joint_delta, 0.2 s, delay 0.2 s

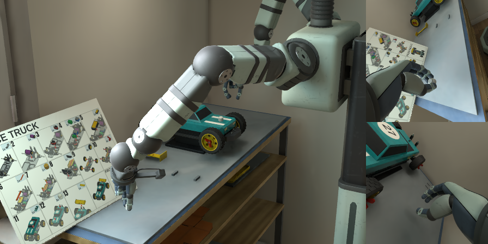R joints 141 17 1 135 7 32 -12, 431 -233 150, 0 0 -100, 100 -1 0, 23, tips 12 21 104, 20 57 105, 5 58 105, -9 34 55. L joints 142 69 -26 76 -16 -47 -104, 370 547 83, 0 0 -100, -67 74 0, 9, tips 13 -29 104, 20 -51 105, 6 -50 105, -8 -36 47. Torso joints 777. Base. Camera -384 1565 772, 47 -81 -35, -87 -49 -1

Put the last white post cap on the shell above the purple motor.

R500499501501501500502501t500500500i500500500m500501500r500500500 L573391490694523641573491t501490497i499505498m500505498r500500500 B500500500
